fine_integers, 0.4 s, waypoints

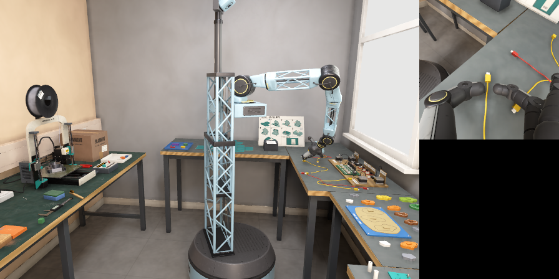R 613 124 39, -12 69 -71, 95 29 12, 14, tips 0 -20 158, 30 124 157, 0 17 160, -30 125 157. Base. Camera -506 -1774 635, 19 96 -21, 98 -19 0
61300,12420,3913,-14325,-20409,-7248,1439,0,-2030,15806,3034,12442,15708,0,1739,15977,-3034,12508,15668,0,0,0

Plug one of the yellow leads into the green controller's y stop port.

60809,14230,561,-15403,-19833,-7640,1391,0,-2019,15814,3034,12450,15700,0,1767,15992,-3034,12423,15754,3,0,0
